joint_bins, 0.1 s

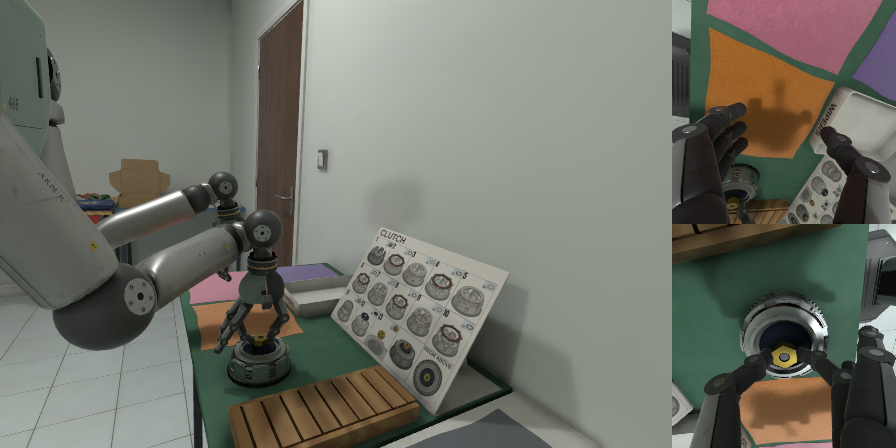R joints 26 0 -55 83 72 -112 167, 483 -8 75, 1 1 -100, -100 9 -1, 22, tips 0 -20 145, 23 87 141, 0 20 146, -23 77 145. L joints 4 -6 13 114 -14 -105 -165, 502 277 134, 21 -1 -98, 94 28 20, 86, tips 0 52 145, 23 -50 146, 0 -51 146, -23 -51 147. Torso joints 860. Base. Camera 296 -658 458, 46 86 -19, 89 -46 7

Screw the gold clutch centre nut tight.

128 128 128 128 128 128 128 16 128 128 128 128 128 128 128 128 128 128 128 128 128 128 128 128 128 128 128 174 128 128 128 128 128 128 128 128 128 128 128 128 128 128 128 128
